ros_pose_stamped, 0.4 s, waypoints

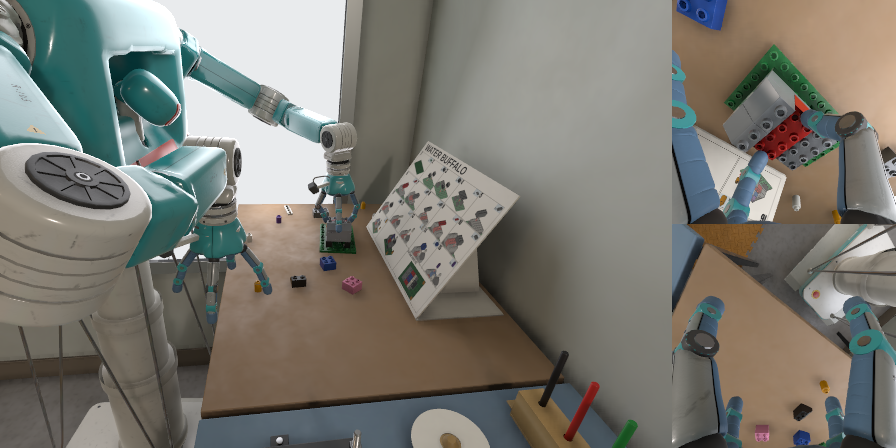R 273 -201 111, 0 1 -100, 0 100 1, 126, tips 0 -73 123, 72 0 123, 0 72 123, -72 0 123. L 487 183 71, 6 -1 -100, -100 3 -6, 48, tips 0 30 123, 97 0 107, 0 -32 124, -97 0 107. Base. Camera 410 -724 478, 7 90 -42, 100 -5 6
right_pose: {position: {x: 0.2726, y: -0.2008, z: 0.1112}, orientation: {x: 0.000, y: 1.000, z: 0.005, w: 0.000}}
right_gripper: {position: 0.1261}
right_thumb: {thumb_x: 0.0000, thumb_y: -0.0726, thumb_z: 0.1232}
right_index: {index_x: 0.0724, index_y: 0.0000, index_z: 0.1233}
right_middle: {middle_x: 0.0000, middle_y: 0.0724, middle_z: 0.1233}
right_ring: {ring_x: -0.0724, ring_y: 0.0000, ring_z: 0.1233}
left_pose: {position: {x: 0.4870, y: 0.1834, z: 0.0706}, orientation: {x: -0.697, y: 0.716, z: -0.023, w: 0.016}}
left_gripper: {position: 0.0481}
left_thumb: {thumb_x: 0.0000, thumb_y: 0.0295, thumb_z: 0.1234}
left_index: {index_x: 0.0970, index_y: 0.0000, index_z: 0.1074}
left_middle: {middle_x: 0.0000, middle_y: -0.0319, middle_z: 0.1245}
left_ring: {ring_x: -0.0969, ring_y: 0.0000, ring_z: 0.1074}
base: {forward: 0.0000, left: 0.0000, turn_left: 0.000}

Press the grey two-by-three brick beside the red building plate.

right_pose: {position: {x: 0.2726, y: -0.2007, z: 0.1110}, orientation: {x: 0.000, y: 1.000, z: 0.005, w: 0.000}}
left_pose: {position: {x: 0.4864, y: 0.1839, z: 0.0719}, orientation: {x: -0.697, y: 0.716, z: -0.024, w: 0.016}}
left_gripper: {position: 0.0555}
left_thumb: {thumb_x: 0.0000, thumb_y: 0.0336, thumb_z: 0.1234}
left_index: {index_x: 0.0970, index_y: 0.0000, index_z: 0.1075}
left_middle: {middle_x: 0.0000, middle_y: -0.0345, middle_z: 0.1235}
left_ring: {ring_x: -0.0969, ring_y: 0.0000, ring_z: 0.1075}
